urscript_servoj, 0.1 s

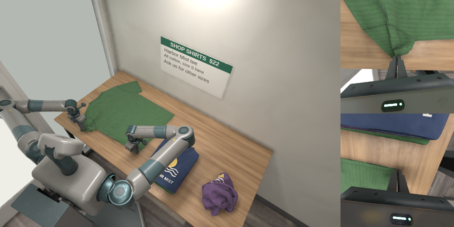R joints 93 23 -110 126 -99 73 24, 433 -58 29, 0 0 -100, -99 17 0, 5. L joints 90 77 -105 129 -99 79 -127, 424 406 42, 0 0 -100, -1 -100 0, 5. Torso joints 716. Base. Camera -102 -517 1319, 58 24 -78, 42 -91 4
servoj([1.6188, 0.4050, -1.9140, 2.2034, -1.7320, 1.2795, 0.4141]) # right
rq_move(246) # right
servoj([1.5726, 1.3420, -1.8260, 2.2587, -1.7362, 1.3736, -2.2166]) # left
rq_move(246) # left
set_torso([0.716])
set_base([0.000, 0.000, 0.0000])

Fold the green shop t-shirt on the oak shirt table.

rq_move(243) # right
servoj([1.5633, 1.3589, -1.8290, 2.2369, -1.7407, 1.3618, -2.2537]) # left
rq_move(255) # left
set_base([0.000, 0.000, 0.0003])
